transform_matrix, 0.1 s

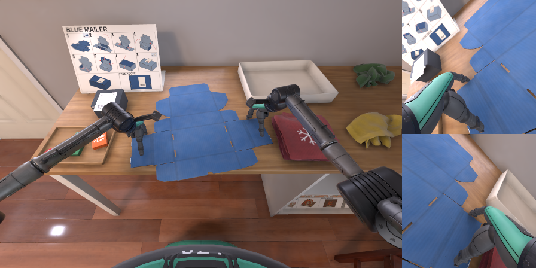R 586 -231 27, -20 -3 -98, 96 19 -21, 96, tips 15 -12 123, 24 106 124, 7 114 124, -10 40 66, -21 39 60. L 499 230 26, -20 -2 -98, -96 -18 20, 96, tips 15 12 123, 24 -105 124, 7 -114 124, -10 -40 66, -21 -39 60. Base. Head 0 49. Camera 101 0 586, 62 0 -79, 0 -100 0
right matrix: -0.192 0.960 -0.203 0.586 0.981 0.189 -0.033 -0.231 0.007 -0.206 -0.979 0.027; gripper: 0.096; thumb: 0.015 -0.012 0.123; index: 0.024 0.106 0.124; middle: 0.007 0.114 0.124; ring: -0.010 0.040 0.066; little: -0.021 0.039 0.060
left matrix: 0.182 -0.963 -0.199 0.499 -0.983 -0.181 -0.021 0.230 -0.015 0.199 -0.980 0.026; gripper: 0.096; thumb: 0.015 0.012 0.123; index: 0.024 -0.105 0.124; middle: 0.007 -0.114 0.124; ring: -0.010 -0.040 0.066; little: -0.021 -0.039 0.060
base: 0.000 0.000 0.000
head: 0.000 0.852

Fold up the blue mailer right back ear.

right matrix: -0.148 0.962 -0.230 0.553 0.989 0.147 -0.024 -0.234 0.011 -0.231 -0.973 0.021; middle: 0.007 0.104 0.126
left matrix: 0.138 -0.964 -0.226 0.486 -0.990 -0.137 -0.021 0.230 -0.011 0.226 -0.974 0.021; gripper: 0.091; index: 0.023 -0.106 0.124; middle: 0.007 -0.104 0.127; little: -0.021 -0.038 0.060
head: -0.001 0.849
